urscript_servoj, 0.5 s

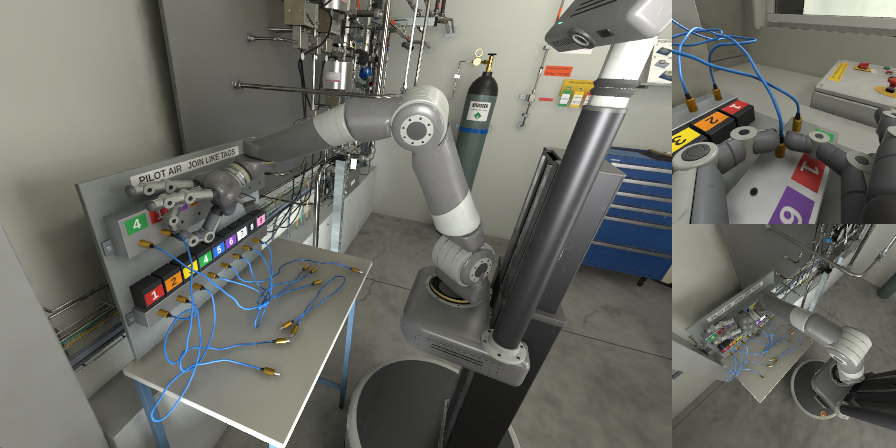R joints -49 25 -43 96 -69 -85 90, 622 385 1033, 14 88 -46, -5 47 88, 4, tips 0 -17 157, 30 109 169, 0 10 158, -30 115 165. Torso joints 561. Camera 97 750 1353, 36 -82 -45, -90 -43 6
servoj([-0.8505, 0.4446, -0.7589, 1.6750, -1.1985, -1.4794, 1.5646])
rq_move(249)
set_thumb([0.000, -0.017, 0.157])
set_index([0.030, 0.109, 0.169])
set_middle([0.000, 0.010, 0.158])
set_ring([-0.030, 0.115, 0.165])
set_torso([0.561])

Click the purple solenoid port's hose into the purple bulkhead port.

servoj([-0.9359, 0.3402, -0.8362, 1.6618, -1.4483, -1.4719, 1.7165])
rq_move(197)
set_thumb([0.000, -0.030, 0.158])
set_index([0.030, 0.124, 0.157])
set_middle([0.000, 0.028, 0.160])
set_ring([-0.030, 0.125, 0.157])
